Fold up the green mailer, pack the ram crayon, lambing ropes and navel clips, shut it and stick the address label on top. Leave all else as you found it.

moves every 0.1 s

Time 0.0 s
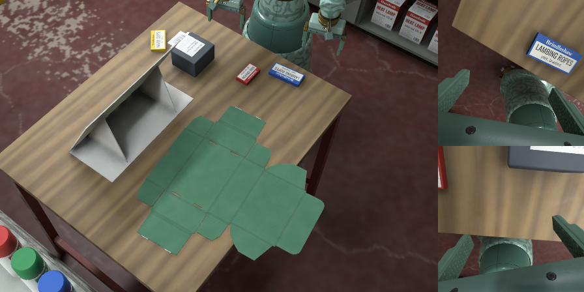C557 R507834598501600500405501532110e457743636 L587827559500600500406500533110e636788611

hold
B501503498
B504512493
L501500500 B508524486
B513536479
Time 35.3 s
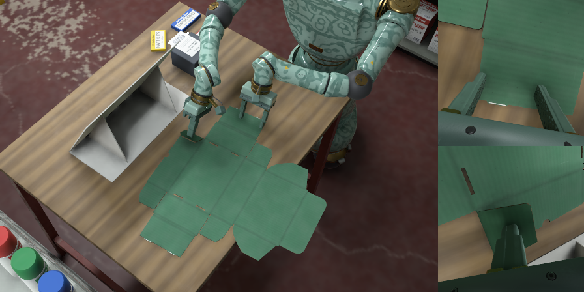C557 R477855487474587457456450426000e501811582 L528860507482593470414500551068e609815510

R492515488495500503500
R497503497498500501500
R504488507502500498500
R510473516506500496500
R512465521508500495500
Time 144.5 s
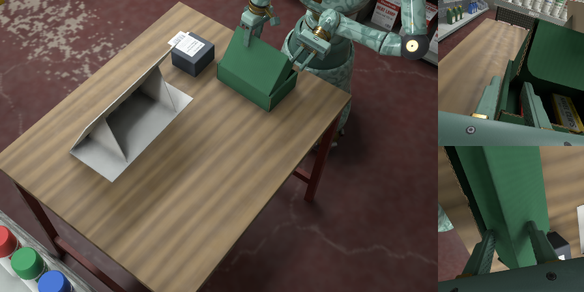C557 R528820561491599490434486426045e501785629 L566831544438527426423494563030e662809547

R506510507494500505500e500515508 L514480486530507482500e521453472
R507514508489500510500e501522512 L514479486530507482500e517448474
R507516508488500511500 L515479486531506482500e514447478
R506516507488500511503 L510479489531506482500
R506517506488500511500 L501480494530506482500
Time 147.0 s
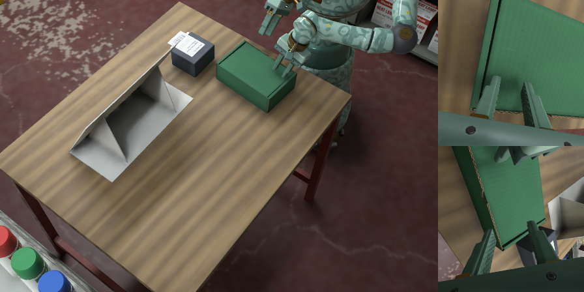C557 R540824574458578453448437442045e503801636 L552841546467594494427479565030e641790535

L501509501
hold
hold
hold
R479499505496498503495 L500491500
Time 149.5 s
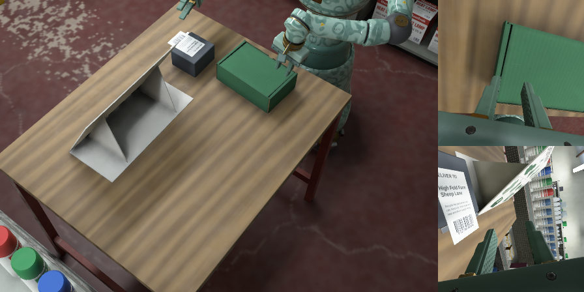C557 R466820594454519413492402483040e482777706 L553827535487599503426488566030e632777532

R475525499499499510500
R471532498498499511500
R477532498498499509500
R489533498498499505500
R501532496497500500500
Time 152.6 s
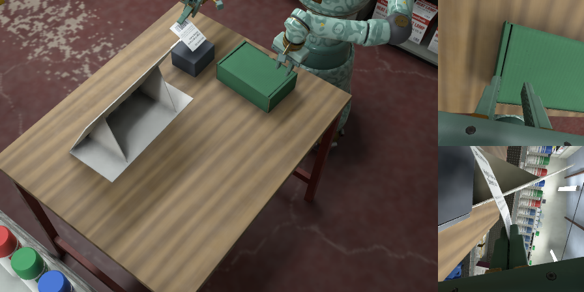C557 R465822585452513413524407473000e481782696 L553827535487599503426488566030e632777532

R503498499 L501499501500500500470
R516495493500501500500
R530492487500501501500e499505484
R538492483501501502500
R541492482501502502500 L500500500
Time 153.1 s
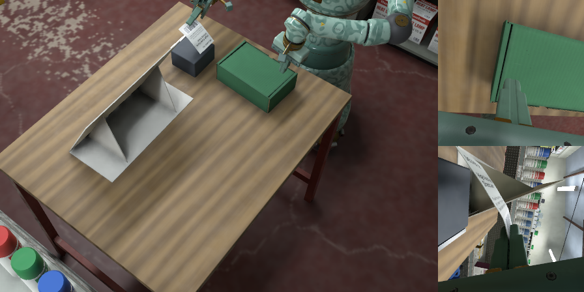C557 R476819580451512414525407472000e481785691 L553827535487599503426488566000e633777533

R543496481501502501500
R544497480501502501500e507522467
R545499480501501501500e510523463
R546499480501501502500e514525463
R546500480e519527463
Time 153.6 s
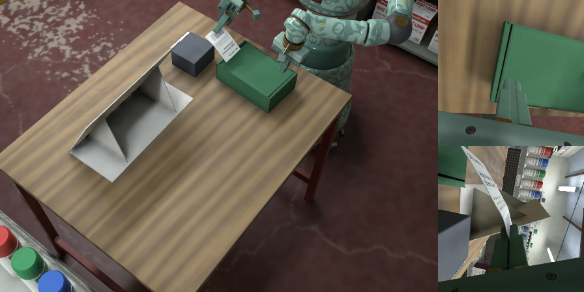C557 R499818570448513416526408469000e485797673 L553827535487599503426488566000e632777532

R545499480501502501500e523526463
R545499480501502501500e527526463
R545499480501502502500e530524464
R545500481e533523465
R543499482501501501500e533519468
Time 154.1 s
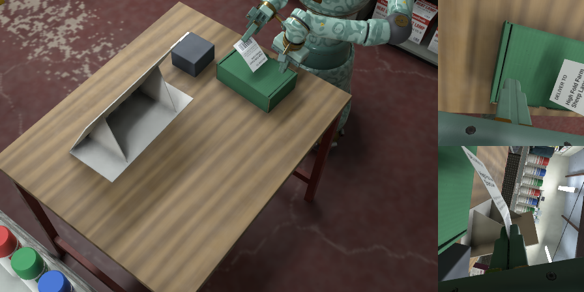C557 R523818559445513418527410467000e500810654 L553827535487599503426488566000e632777533

R527499489
R510499496
hold
hold
R500512501
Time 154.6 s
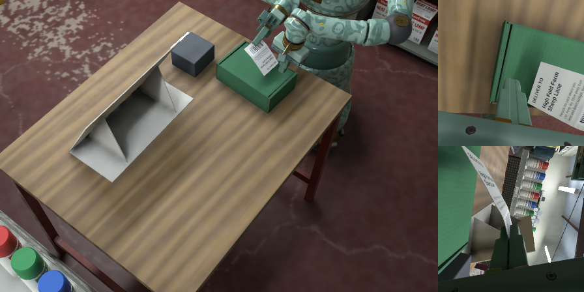C557 R529818556444514418527410466000e506813649 L552827535487599503426488566000e632777532

R499525502 L499500502
R497528504499500499500 L490503510
R495522505497500498500 L480506519
R494519506497500497500 L476508524
R494517506497500496500e497501507 L477510523
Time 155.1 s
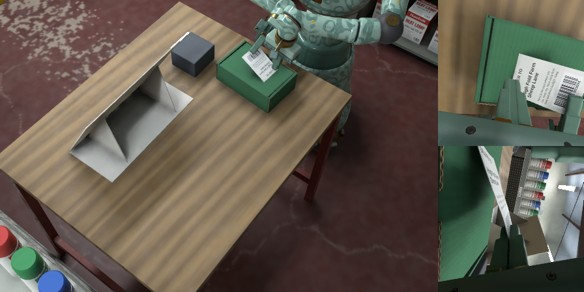C557 R527830558444513418525408469000e506815653 L546829542487599503426488566000e625778535

R495515506497500496500e497500506 L484516516
R496512504497500497500 L491521510
R498507503498500498500 L497522504
L500520501
L500517501
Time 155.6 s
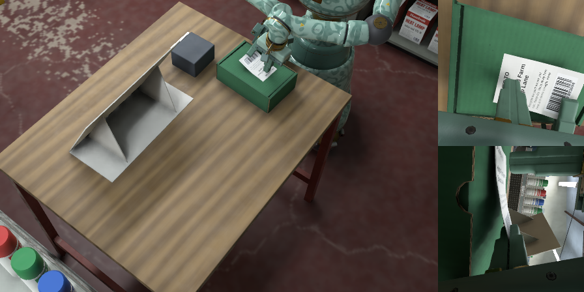C557 R526835560445512417521406473000e505816655 L541839546487599503426488566000e621784538

L500513500
R500500500 L501508500
L501507499
hold
hold
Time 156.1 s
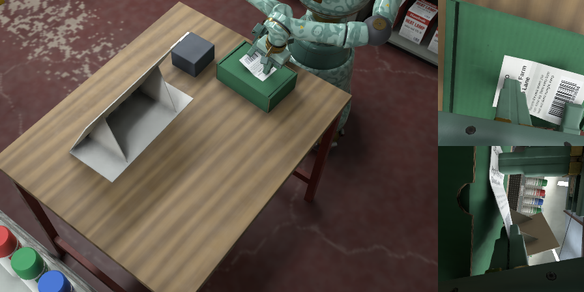C557 R526836560445511417521406473000e506816655 L541841547486599503426487566000e621785539

R500500500501499499513
hold
hold
hold
R499499500
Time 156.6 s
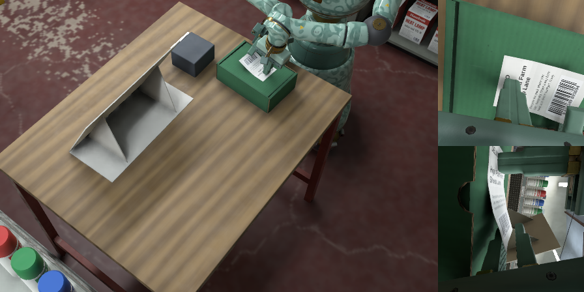C557 R526836560445512417521406473013e505816655 L541842547486599503426488566000e621785539

R493497505
R487494511
R483491515
R480489517
R475486523500501500500e478485524
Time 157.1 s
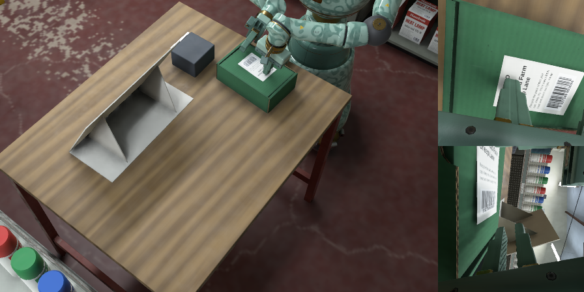C557 R519832566446512417521406473013e499812662 L541842547486599503426488566000e621785539

R470481530e474479531
R468478535e474475538
R468477538e476471544
R469477540e479468546
R471478538
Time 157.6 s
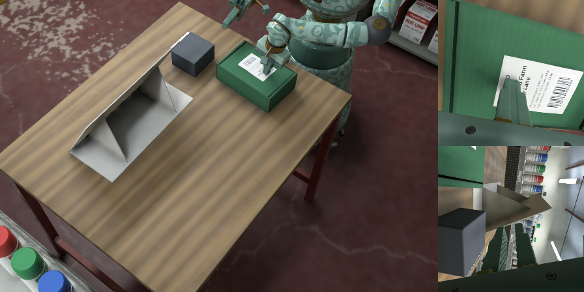C557 R503821585445512417521406472013e486798682 L541842547486599503426488566000e621785539

R482486524
R493495508
hold
hold
R500500499
hold
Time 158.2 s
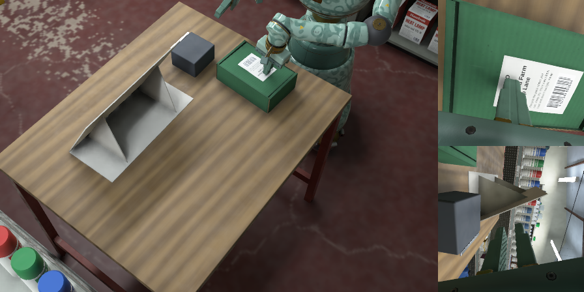C557 R499817591445512417521406473013e484793690 L541842547486599503426488566000e621785539

hold
R500500498
hold
hold
hold
L499497501
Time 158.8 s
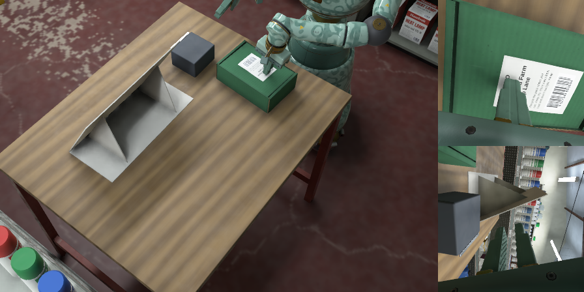C557 R499817590445512417521406473013e484793690 L541842547487599503426488566000e621785539

L497490503
L492489507
L489495510
R500500501 L491506509
L495514505
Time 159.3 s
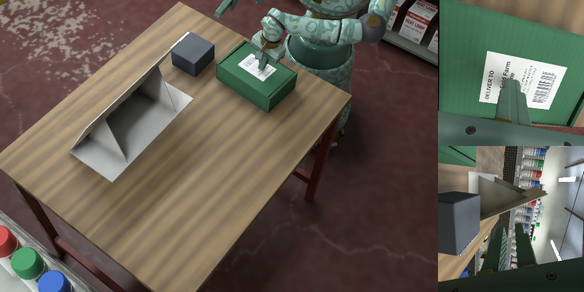C557 R498817590445512417521406473013e484793690 L537841550487599503426488566000e616784540

L499512501
L500503501
L499496502
L497490504
L492489508
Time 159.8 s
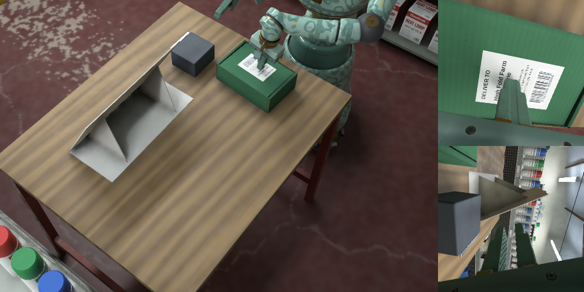C557 R498817590445512417521406473013e484793690 L535839551487599503426488566000e615784541

L490496511
L492507509
L495514505
L498511501
L500503501
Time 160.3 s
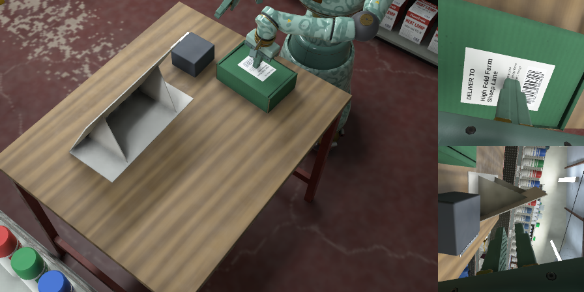C557 R499817590445512417521406473013e484793690 L532842554486599503426488566000e612785544

L499496502
L497489504
L492489508
L489496511
L491508508
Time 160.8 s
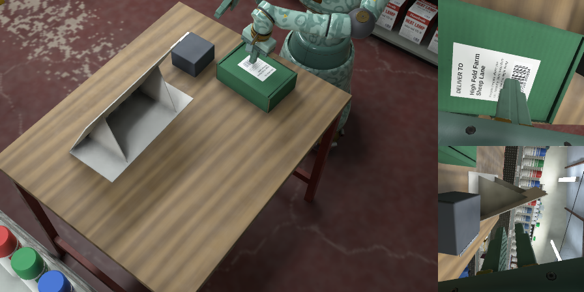C557 R498817590445512417521406473013e484793690 L529839557487599503426488566000e609783545

L495514504
L499511502
L500503502
L499496503
L496489504
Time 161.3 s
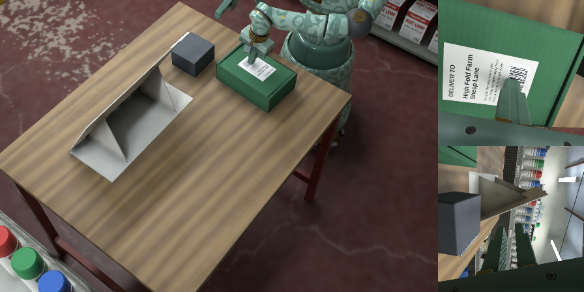C557 R498817590445512417521406473013e484793690 L528841558487599503426488566000e607784546

L492489508
L489496510
L491508508
L496514504
L499511502
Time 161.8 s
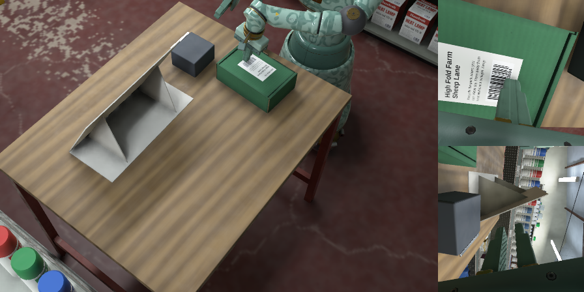C557 R499817590445512417521406473013e484793690 L524842562487599503426488566000e603784549

L500503501
L500492501
L500482501
L500483500
hold
